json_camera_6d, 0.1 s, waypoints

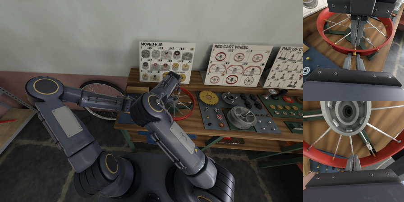R 59 30 736, -27 69 67, 43 71 -56, 2. L 12 56 736, 68 15 72, 43 71 -56, 14. Base. Head 5 52. Camera 679, 0 -62 -79
{"right": {"position": [0.059, 0.030, 0.736], "rotation": [0.862, -0.143, 0.487, 0.432, 0.710, -0.556], "gripper": 0.002}, "left": {"position": [0.012, 0.056, 0.736], "rotation": [0.596, -0.688, -0.414, 0.432, 0.709, -0.557], "gripper": 0.014}, "base": [0.000, 0.000, 0.000], "head": [0.087, 0.906]}

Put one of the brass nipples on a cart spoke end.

{"right": {"position": [0.058, 0.031, 0.736], "rotation": [0.863, -0.146, 0.483, 0.432, 0.708, -0.558], "gripper": 0.000}, "left": {"position": [0.014, 0.063, 0.736], "rotation": [0.595, -0.692, -0.410, 0.433, 0.705, -0.561], "gripper": 0.017}, "base": [0.000, -0.001, 0.000], "head": [0.079, 0.905]}
